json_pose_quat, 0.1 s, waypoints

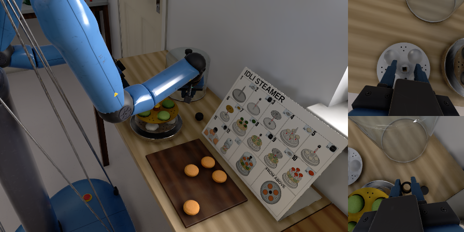R 534 12 104, 22 45 -87, 90 -43 1, 26. L 350 226 62, 50 0 -87, 0 -100 0, 46. Base. Camera 16 -785 744, 39 68 -63, 88 -47 5
{"right": {"position": [0.534, 0.012, 0.104], "rotation": [0.136, -0.815, -0.518, -0.220], "gripper": 0.026}, "left": {"position": [0.350, 0.226, 0.062], "rotation": [0.000, 0.966, 0.001, 0.257], "gripper": 0.046}, "base": [0.000, 0.000, 0.000]}

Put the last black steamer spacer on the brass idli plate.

{"right": {"position": [0.510, 0.010, 0.146], "rotation": [0.138, -0.814, -0.522, -0.215], "gripper": 0.017}, "left": {"rotation": [-0.001, 0.966, -0.003, 0.257]}}
